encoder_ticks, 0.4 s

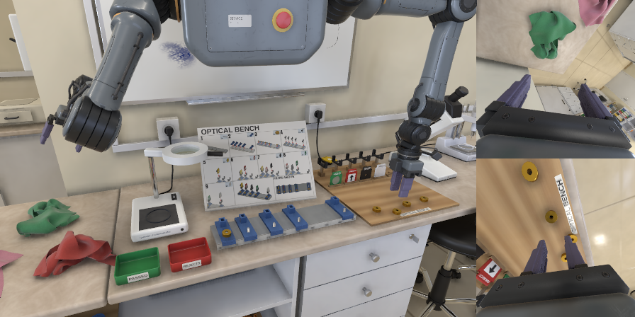R joints -27 92 -70 106 7 -12 0, 6 -517 76, 0 4 -100, -100 2 1, 36. L joints -41 17 33 129 14 -88 0, 191 592 257, 0 57 -82, -48 72 50, 94. Torso joints 578. Base. Camera -766 142 562, 91 -13 -39, -14 -99 -2
1738,3095,1255,3260,2127,1906,2047,36,1578,2240,2425,3515,2204,1046,2051,94,578,0,0,2048

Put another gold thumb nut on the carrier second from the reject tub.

1750,3092,1278,3081,2090,2061,1833,44,1578,2240,2425,3515,2204,1046,2050,94,578,0,0,2048
